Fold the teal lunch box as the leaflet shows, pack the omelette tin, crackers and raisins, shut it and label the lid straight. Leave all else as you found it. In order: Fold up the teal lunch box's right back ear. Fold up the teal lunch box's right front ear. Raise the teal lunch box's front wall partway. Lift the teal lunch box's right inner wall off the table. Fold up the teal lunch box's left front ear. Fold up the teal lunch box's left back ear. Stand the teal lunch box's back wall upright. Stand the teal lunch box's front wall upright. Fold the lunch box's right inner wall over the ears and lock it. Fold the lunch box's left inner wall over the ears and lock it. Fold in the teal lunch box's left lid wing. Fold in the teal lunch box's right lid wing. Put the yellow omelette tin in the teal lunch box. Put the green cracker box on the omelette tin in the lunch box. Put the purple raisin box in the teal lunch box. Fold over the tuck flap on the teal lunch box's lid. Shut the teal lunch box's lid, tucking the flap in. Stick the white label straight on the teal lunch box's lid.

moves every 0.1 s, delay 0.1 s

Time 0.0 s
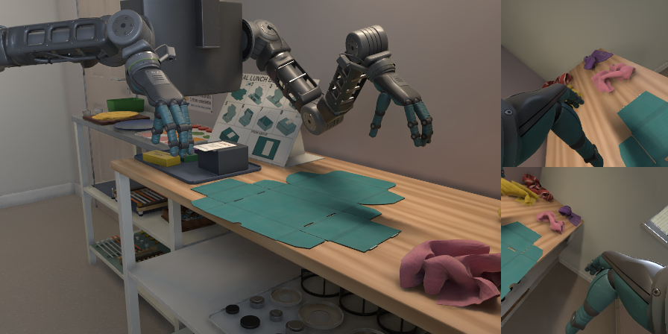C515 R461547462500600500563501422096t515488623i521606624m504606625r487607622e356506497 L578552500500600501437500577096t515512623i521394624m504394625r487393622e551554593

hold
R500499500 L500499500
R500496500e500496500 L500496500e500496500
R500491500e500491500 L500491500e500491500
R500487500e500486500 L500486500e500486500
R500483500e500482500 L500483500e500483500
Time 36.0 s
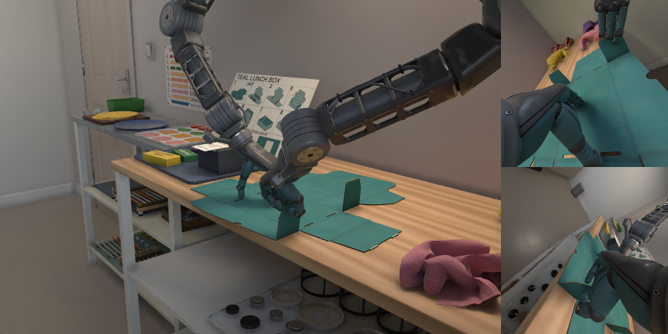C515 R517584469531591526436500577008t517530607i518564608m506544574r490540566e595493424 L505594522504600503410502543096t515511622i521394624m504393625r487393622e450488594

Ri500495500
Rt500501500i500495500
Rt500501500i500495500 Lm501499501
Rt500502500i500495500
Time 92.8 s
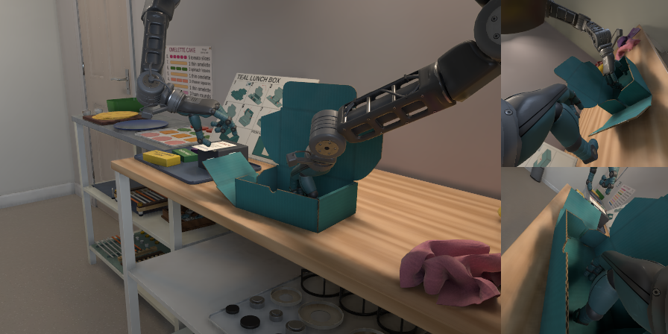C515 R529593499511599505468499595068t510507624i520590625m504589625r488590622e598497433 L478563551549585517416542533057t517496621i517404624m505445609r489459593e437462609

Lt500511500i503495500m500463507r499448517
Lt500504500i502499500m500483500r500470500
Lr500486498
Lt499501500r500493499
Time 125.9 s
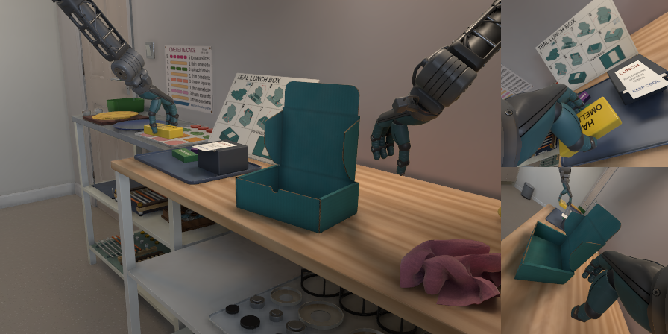C515 R569559477503598519469483594060t515509625i521584625m504584625r488584622e634470497 L431565605500600500435500424052t516486624i520419626m504419625r488419621e373446556

L533496448
L533500445
L533501446
L533501446
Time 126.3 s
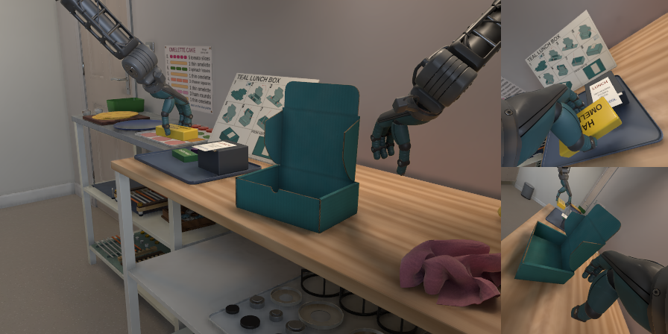C515 R569559477503598518469483594060t515509625i521584625m504584625r488584622e634470497 L445563583499600500434500425052t516486624i520419626m504419625r488419621e372445553

L533501446t500471494i500518497
L533501446
L534500446e509528486
L533500446499501500500
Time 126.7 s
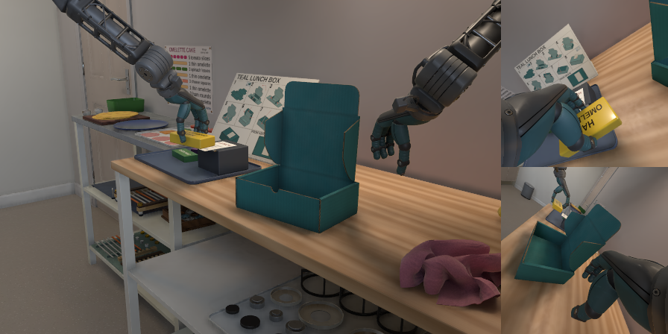C515 R569559477503598518469483594060t515509625i521584625m504584625r488584622e634470497 L460564561499600500434500425052t516486624i521420626m504419625r488419621e375454548

L533500447
L533501446
L534501447
L534501447
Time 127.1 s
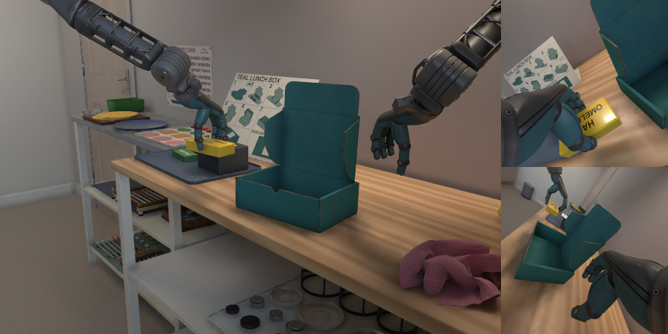C515 R569559477503598518469483594060t515509625i521584625m504584625r488584622e634470497 L474564539499600500434499425052t516487625i521420625m504419625r488419621e380467540

L535501448
L536501449
L538501450e531527469
L540501452e535526470
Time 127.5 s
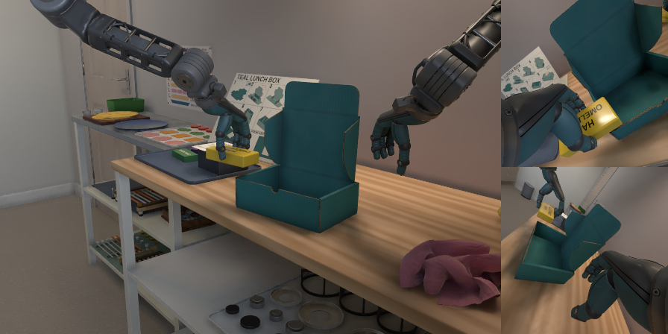C515 R569559477503598518469483594060t515509625i521584625m504584625r488584622e634470497 L489565518499600500434499425052t516487625i521420625m504419625r488419621e391479527

L545501459
L549502470
L547503496
L540504518
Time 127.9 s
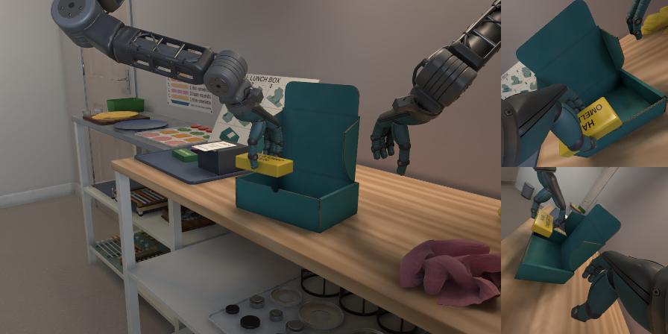C515 R569559477503598518469483594060t515509625i521584625m504584625r488584622e634470497 L508566503499600500434499425052t516487625i521420625m504419625r488419621e407489514

L528503527
L519502522
L510500512
hold
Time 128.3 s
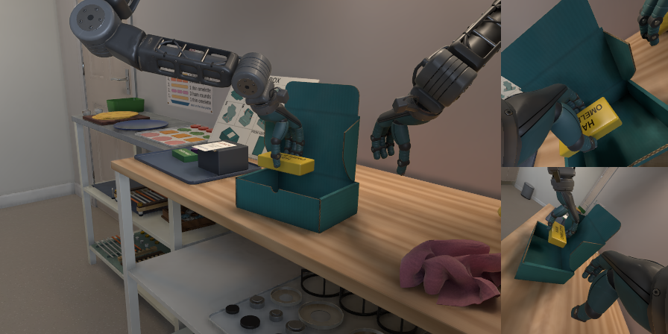C515 R569559477503598519469483594060t515509625i521584625m504584625r488584622e634470497 L519567512499600499434499425052t516487625i521420625m504419625r488419621e416494514

hold
hold
L498507502
L496515504e501504508
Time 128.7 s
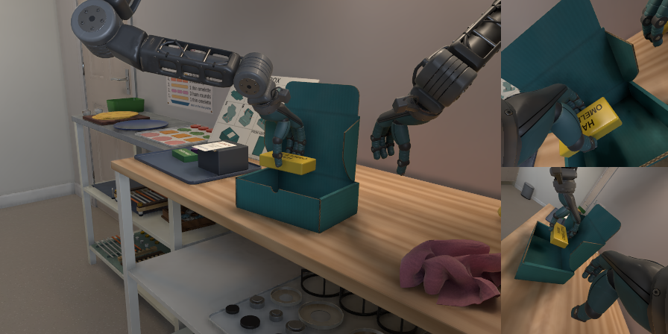C515 R569559477503598519469483594060t515509625i521584625m504584625r488584622e634470497 L520567512500600499434499425052t516487625i521420625m504419625r488419621e417495514

L495524506
L495528505
L496530503
L497530503
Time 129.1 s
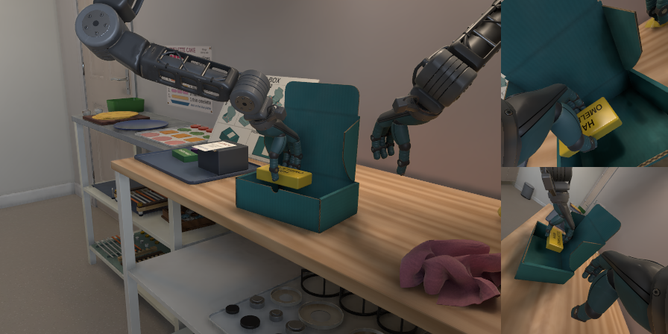C515 R569559477503598519469483594060t515509625i521584625m504584625r488584622e634470497 L517578514499600499434499425052t515487625i521420625m504419625r488419621e418496517

L499527502
L500523500t499471493i500517497m501510498r499503500
L500516499
L500511500t499478496i500513498m501508498
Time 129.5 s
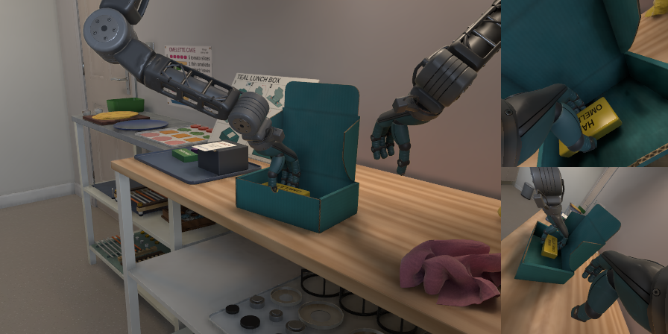C515 R569559477503598519469483594060t515509625i521584625m504584625r488584622e634470497 L517588515499600499434499425052t515487624i521420625m504419625r487419622e421499518

Lt501492500i500504500m500503500r501501500
L500501500t501501500i500498500m499499500r501499500
Lt501503500i500496500m499496500r501497500
Lt501504500i500494500m500495500r500495500
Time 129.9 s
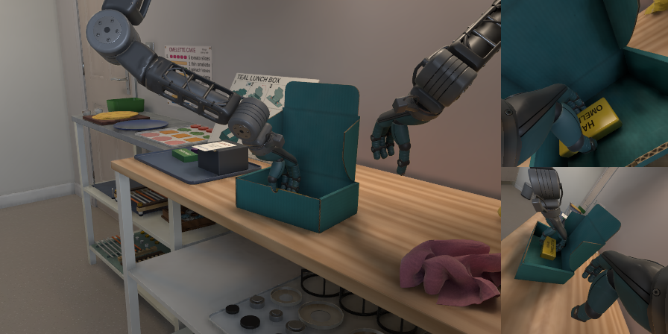C515 R569559477503598519469483594060t515509625i521584625m504584625r488584622e634470497 L517590515500600499434499425056t515489625i521419625m504418625r488418622e423499518

Lt500509500i500491500m500491500r500492500
Lt500507500i500495500m500495500r500495500
Lt500503500
hold
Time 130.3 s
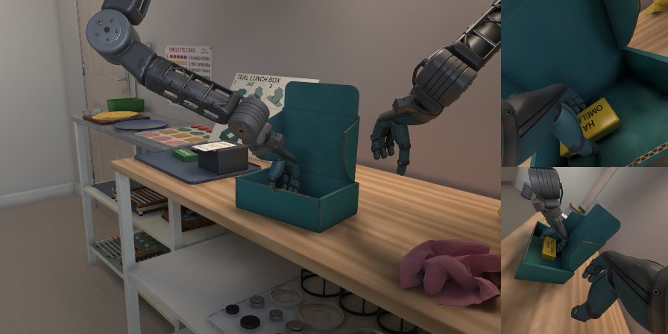C515 R569559477503598519469483594060t515509625i521584625m504584625r488584622e634470497 L517590515500600499434499425071t515496625i521411625m504411625r488411622e423499518

hold
L500483500t500499500
L499465499e485493499
L493450493e477487496
L484447485e472482493
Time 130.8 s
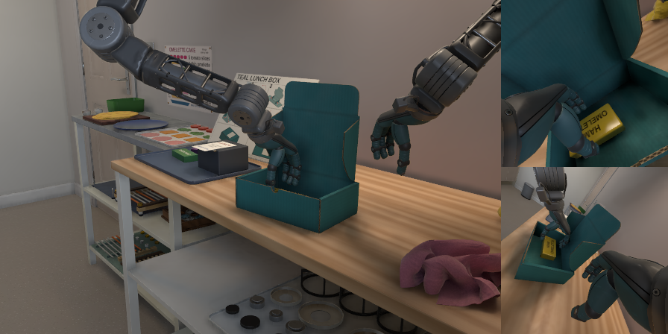C515 R569559477503598519469483594060t515509625i521584625m504584625r488584622e634470497 L517581515500600499434499425070t515496625i521411625m504411625r488411622e419498518

L469458473e468477492
L455476468e465475496
L444490483501501500500e459473509
L440495506501502500500r500501500e455471523
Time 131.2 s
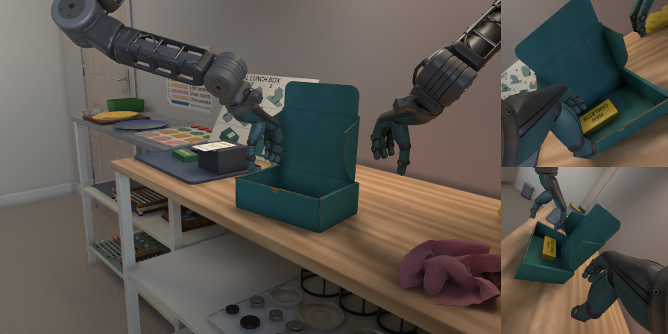C515 R569559477503598518469483594060t515509625i521584625m504584625r488584622e634470497 L503566504500600499433499425070t515496625i521411625m504411625r488411622e407489515

L443499532500503500500t500495500i500503500m500502500
L451500545500504500500t499500500i499500500m501500500
L460500556500504500500t500493500i500504500m500502500
L467500560500504500500t500501500i500499500m500501500
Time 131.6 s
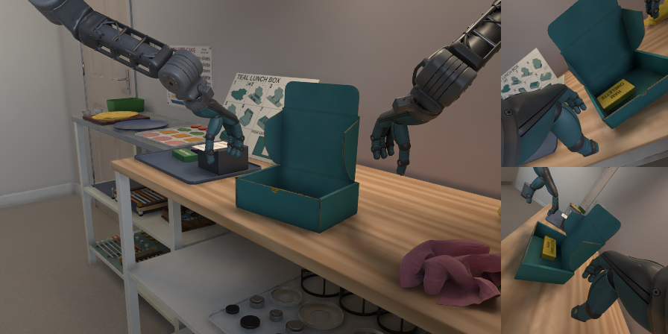C515 R569559477503598519469483594060t515509625i521584625m504584625r488584622e634470497 L480565517500600500430500429067t515494625i521412625m504412625r488412622e389476527

L473500564500504500500
L478500566500504500500
L481500567500504500500
L481500567501504500500
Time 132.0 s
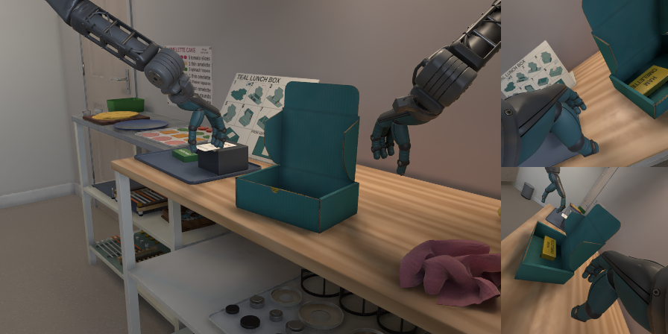C515 R569559477503598519469483594060t515509625i521584625m504584625r488584622e634470497 L469565544500600499426499433067t515494625i521412625m504413625r488412622e379464541

L481500566501504500500
L482500566500504500500
L482500567500503500500
L482500567500503500500
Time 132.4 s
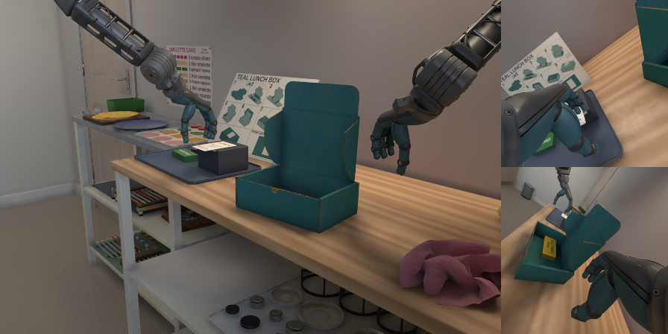C515 R569559477503598519469483594060t515509625i521584625m504584625r488584622e634470497 L461565571500600499422499437067t515494625i521412625m504413625r488412622e375456551

L482501566500504500500
L483501563500504500500
L484502556500503500500
L487504547500502500500
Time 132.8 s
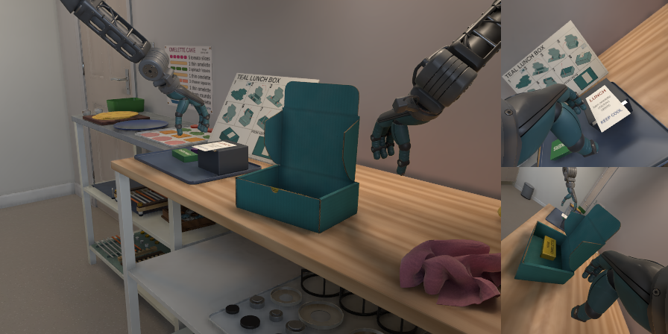C515 R569559477503598519469483594060t515509625i521584625m504584625r488584622e634470497 L453566598500600500419499442067t515494625i521412625m504413625r488412622e375452559

L488506542500502500500
L488512542500503500500
L486518545500504500500
L487520541500504500500
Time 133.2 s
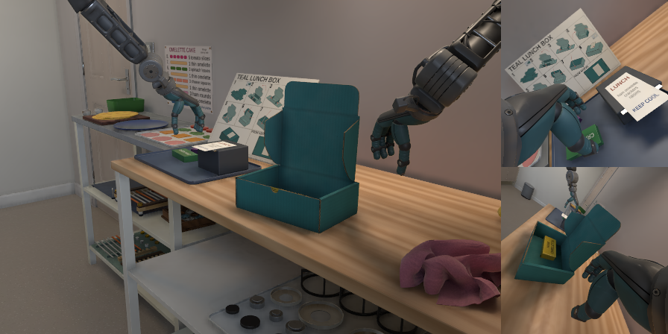C515 R569559477503598519469483594060t515509625i521584625m504584625r488584622e634470497 L447570615500600499417500445067t515494625i521412625m504413625r488412622e378452571

L489517532501504500500
L493511517
hold
hold
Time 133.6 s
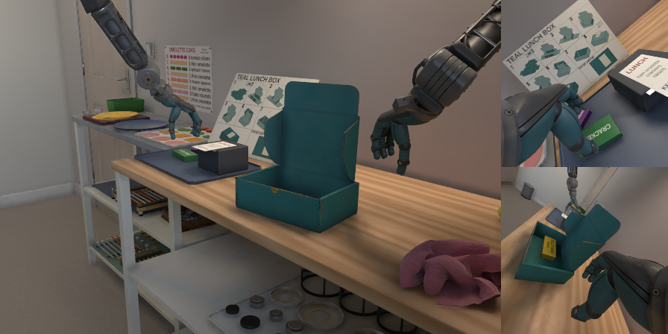C515 R569559477503598519469483594060t515509625i521584625m504584625r488584622e634470497 L443576627500600500414500449067t515494625i521412625m504413625r488412622e385452586

hold
L499507499
L498514499
L498522498
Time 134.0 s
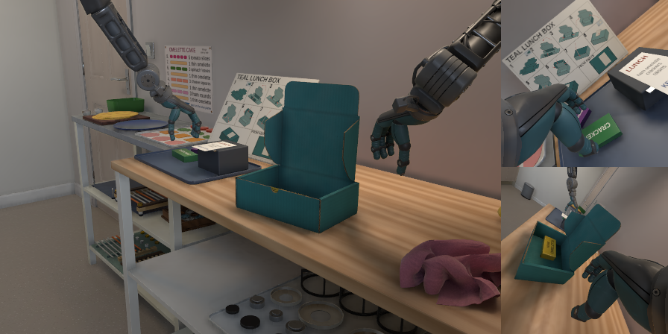C515 R569559477503598519469483594060t515509625i521584625m504584625r488584622e634470497 L443578626500600500414500449067t515494625i521412625m504413625r488412622e385452586

L498525500
L498526499
L499522500
L500517500500500501500
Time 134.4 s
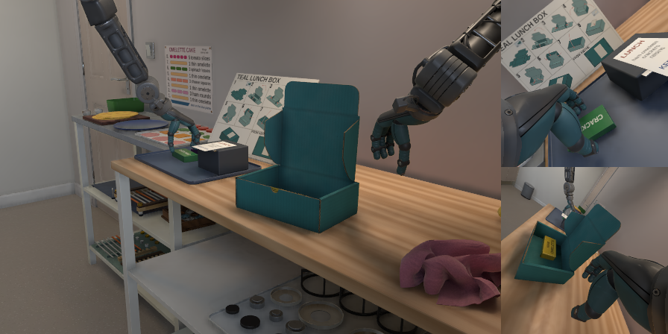C515 R569559477503598519469483594060t515509625i521584625m504584625r488584622e634470497 L442587626500600500414500449067t515494625i521412625m504413625r488412622e389460586

L500513501t500496500i500505500m500505500r500505500
L501507501
Lt500496500m500505500r500505500
L502500501t500496500i500505500m500505500r500505500
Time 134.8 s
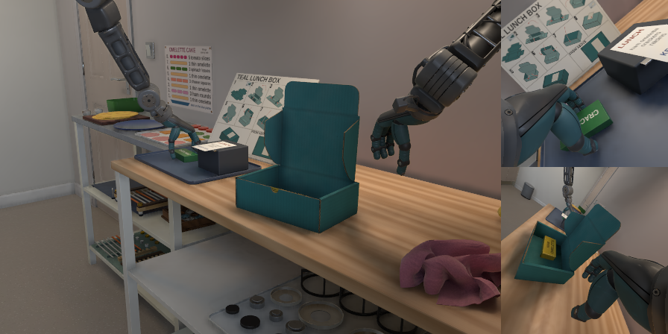C515 R569559477503598518469483594060t515509625i521584625m504584625r488584622e634470497 L442592626499600500414499449060t515491625i521416625m504417625r488416622e392464587

L502500501t500496500i500505500
L502500501t500489500i500511500m500505500r500505500
Li500505500m500505500r500505500
Lt500496500i500505500m500505500r500505500
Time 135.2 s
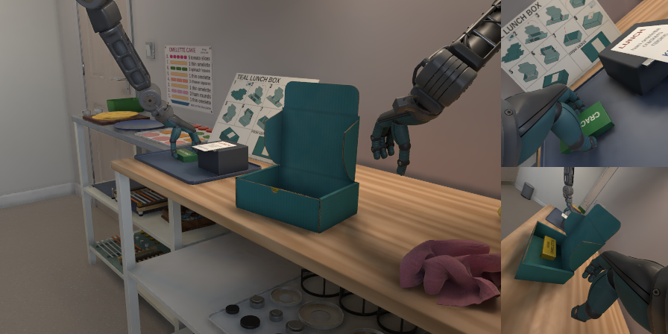C515 R569559477503598519469483594060t515509625i521584625m504584625r488584622e634470497 L443592627499600500414499449047t515484625i521423626m504422626r488421622e392465587

Lt500499500i500502500m500501500r500507500
Lt500494499i500505499m500501499r500501500
Lt500490498i500505499m500501499r500501500
Lt500489498m500502499
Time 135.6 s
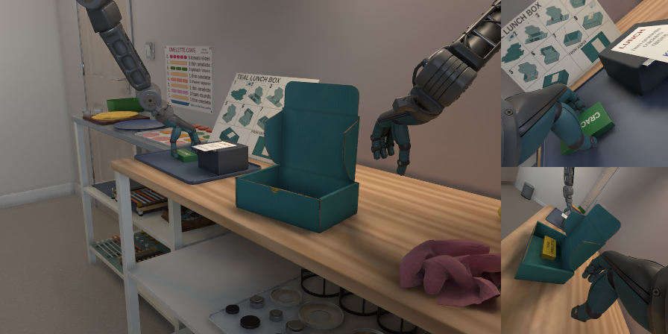C515 R569559477503598519469483594060t515509625i521584625m504584625r488584622e634470497 L443592627499600500414499449046t515485625i521424626m504424625r488424622e392465587

Li500506499m500503499
hold
Lm500503500
hold
L500494500
L500484500
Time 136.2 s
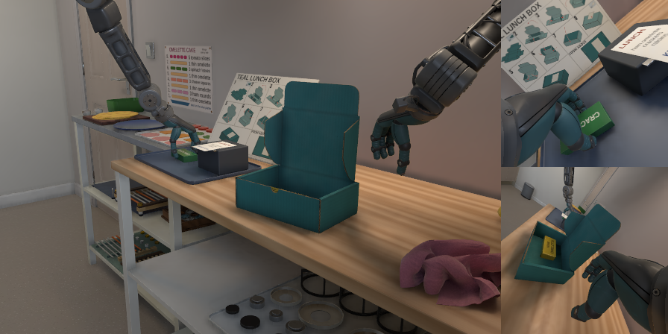C515 R569559477503598519469483594060t515509625i521584625m504584625r488584622e634470497 L443592627499600500414499449045t515484624i521424625m504424625r488424622e392465587

L500468499
L501451498
L505446487
L512453469499498499500
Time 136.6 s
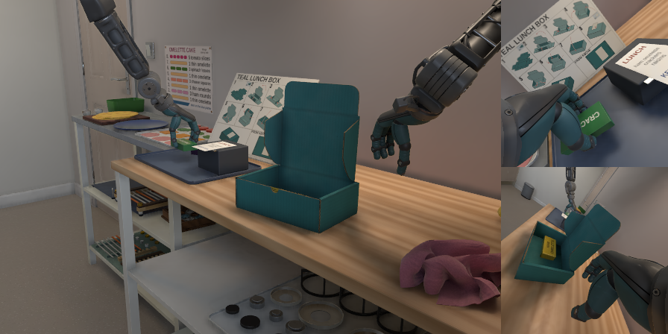C515 R569559477503598519469483594060t515509625i521584625m504584625r488584622e634470497 L443580626499600500414499449045t515484624i521425625m504424625r488424622e386455585

L516470456
L516485458500498500500e485502463
L515494463500497500500
L515497463500497500500
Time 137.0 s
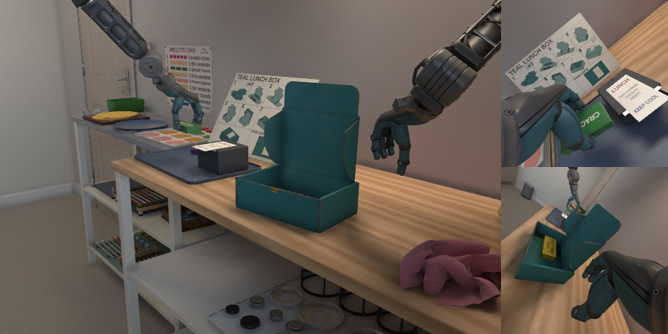C515 R569559477503598518469483594060t515509625i521584625m504584625r488584622e634470497 L449566612500600499415499447045t515484624i521425625m504424625r488424622e377449571

L515499458500497500500
L518500454500497500500
L520502448500497500500
L522502443500497500500
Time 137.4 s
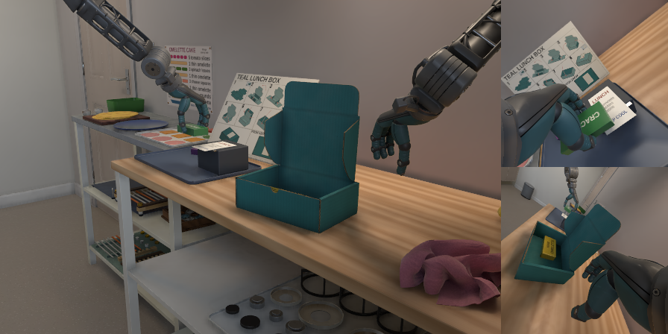C515 R569559477503598518469483594060t515509625i521584625m504584625r488584622e634470497 L456565595499600499418499443045t515484624i521425625m504424625r488424622e376452561

L523501439500496499500t499491499r500502499e502514484
L523500439500496499500
L523501440500496500500
L524501439500496500500
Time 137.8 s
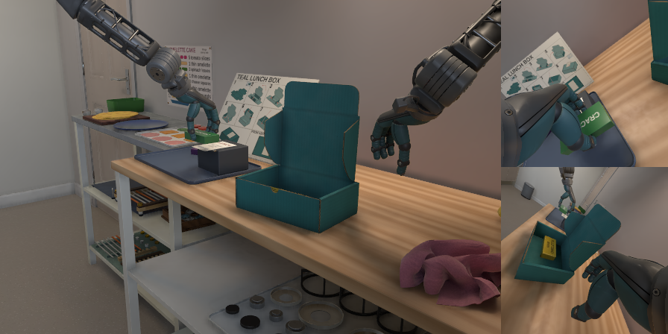C515 R569559477503598519469483594060t515509625i521584625m504584625r488584622e634470497 L465565571500600500421500438045t515484624i521425625m504424625r487424622e377458554

L524501439500496500500
L523501439500497500500
L524501439500497500500
L525501440499496500500e519527472
